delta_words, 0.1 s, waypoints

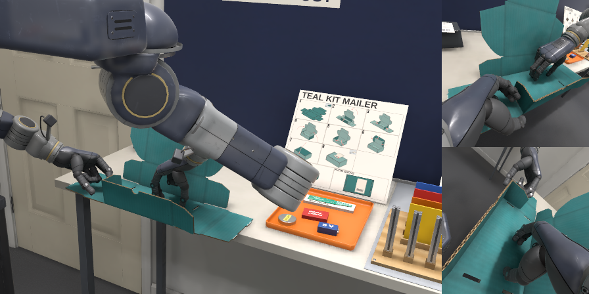R -103 527 1070, 1 100 3, -85 0 53, 56, tips 15 13 124, 23 85 125, 7 83 125, -10 41 65, -21 40 58. L -286 507 1085, 55 67 -50, -67 -1 -74, 35, tips 14 -22 124, 23 -70 125, 6 -73 126, -10 -40 66, -22 -39 60. Base. Camera 1344, 2 33 94, 100 -5 0

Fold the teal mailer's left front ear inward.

R right 3 down 13 near 2 tipnear 1 tipright 1 open 2t500497501i500498500m500500500r500500500l500500500 L right 27 up 5 near 50 tipaway 1 ccw 7 open 2t500501500i502496501m500501500r500500500l500500500 B500500500
